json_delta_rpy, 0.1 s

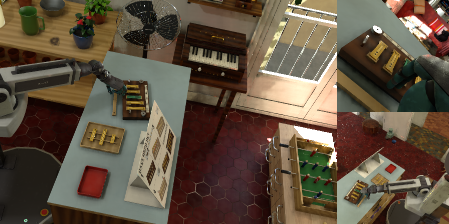R 586 253 52, 0 0 -100, 100 4 0, 46, tips 15 20 122, 24 75 123, 7 87 124, -9 31 79, -18 32 70. Base. Camera 589 -1172 1584, 14 64 -75, 99 -5 14

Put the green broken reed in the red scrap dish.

{"arm": {"position": {"x": 7.9, "y": -1.2, "z": 9.8}, "grip": 0.48, "middle": {"middle_x": -0.2, "middle_y": -8.5, "middle_z": -0.1}}}
